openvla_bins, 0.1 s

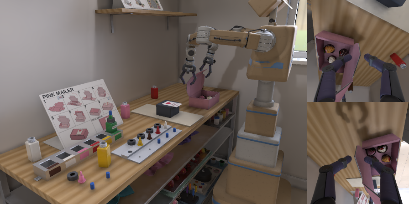R 408 -214 1912, -24 95 22, 58 32 -75, 30, tips 0 -24 146, 0 23 146. L 242 -135 1673, -1 83 55, -98 -12 17, 30, tips 0 24 146, 0 -23 146. Base. Camera 578, -1 -95 -31

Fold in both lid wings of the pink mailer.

128 128 128 128 128 128 51 128 131 128 128 124 128 128 128 128 128 128 128 49 128 125 128 128 132 128 128 128 128
